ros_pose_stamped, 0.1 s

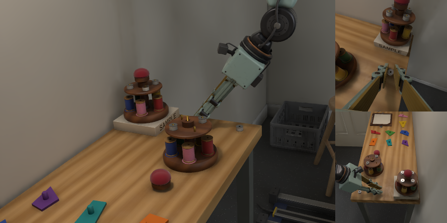R 583 -625 34, 14 -62 -78, -97 -22 0, 19. Camera 1490 -179 487, -78 -48 -39, -49 87 -9
pose: {position: {x: 0.5834, y: -0.6253, z: 0.0341}, orientation: {x: 0.737, y: -0.587, z: 0.262, w: 0.208}}
gripper: {position: 0.0190}

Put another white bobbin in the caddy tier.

pose: {position: {x: 0.5988, y: -0.6231, z: 0.0601}, orientation: {x: 0.731, y: -0.597, z: 0.256, w: 0.210}}
gripper: {position: 0.0093}
